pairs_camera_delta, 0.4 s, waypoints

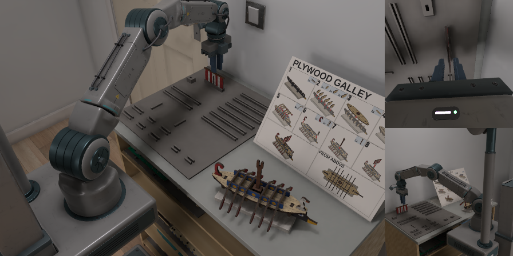R 93 -229 1405, 5 76 65, 76 -45 47, 20. Base. Camera 840, -5 -76 -65

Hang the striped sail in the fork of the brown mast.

position x=+2 y=+26 z=+22 rotation rx=+0.3 ry=+0.0 rz=-0.1 | base forward=+0 left=+0 turn_left=+0.0
